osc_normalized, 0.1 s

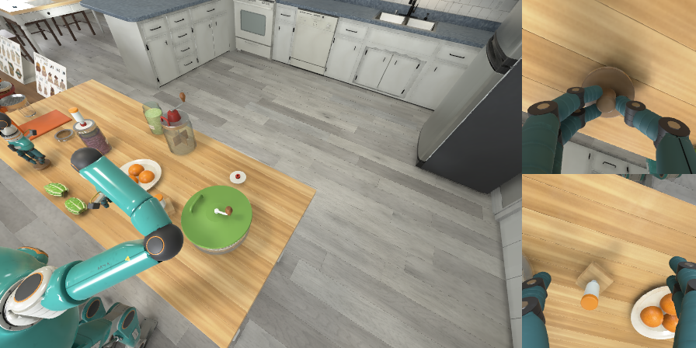R 368 -253 173, 1 0 -100, 0 100 0, 126, tips 0 -75 146, 12 74 147, -12 74 147. L 562 390 40, 0 5 -100, 0 -100 -5, 12, tips 0 14 145, 12 -15 146, -12 -15 146. Base. Camera 62 -762 854, 63 9 -77, 20 -98 5

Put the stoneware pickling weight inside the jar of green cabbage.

[0.000, 0.000, 0.000, 0.000, 0.000, 0.000, -1.00, 0.000, 0.000, 0.000, 0.000, 0.000, 0.000, 0.000, 0.000, 0.000, -0.009, -0.038, 0.067, 0.000, 0.000, 0.000, 1.00, 0.000, 0.000, 0.000, 0.000, 0.000, 0.000, 0.000, 0.000, 0.000, 0.000, 0.000, 0.000]
